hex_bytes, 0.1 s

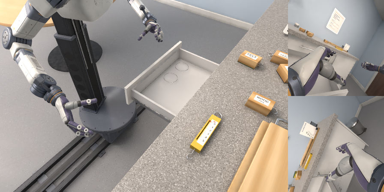R -199 577 412, 99 14 -1, -6 39 -92, 96, tips 15 -12 123, 21 106 124, 4 106 125, -13 107 122, -28 104 102. L 10 588 931, -44 20 -88, -78 41 48, 96, tips 15 12 123, 21 -106 124, 4 -106 125, -13 -107 122, -28 -104 102. Base. Camera 880, -1 75 66, 100 2 0

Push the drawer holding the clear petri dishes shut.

7D18138088008008000008008008008008008008008008008008008008008008007D1814808800800800000800800800800800800800800800800800800800800800800800800
